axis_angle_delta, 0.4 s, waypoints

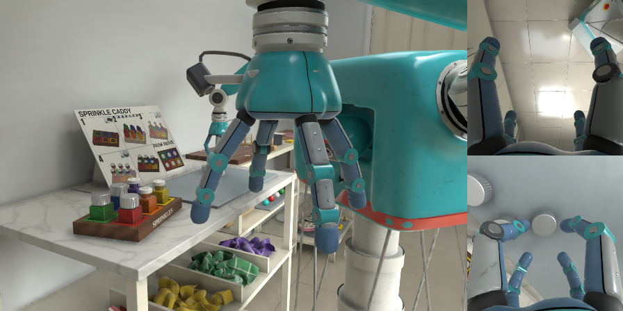R 205 -660 89, -1 2 -100, 38 93 1, 54, tips 0 -34 123, 33 0 123, 0 33 123, -34 0 123. L 393 371 238, 0 0 -100, 0 -100 0, 126, tips 0 73 123, 73 0 123, 0 -73 123, -73 0 123. Base. Camera 515 646 335, -27 -95 -18, -96 27 1

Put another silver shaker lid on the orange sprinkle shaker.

right position: 0.1 0.0 -3.4; rotation: -0.77 -0.06 -0.64 0.2; gripper: 5.4; thumb: 0.0 0.0 -0.1; index: -0.1 0.0 0.0; middle: 0.0 0.0 0.0; ring: 0.0 0.0 0.0
left position: 0.0 0.0 0.0
base: 0.0 0.0 0.0
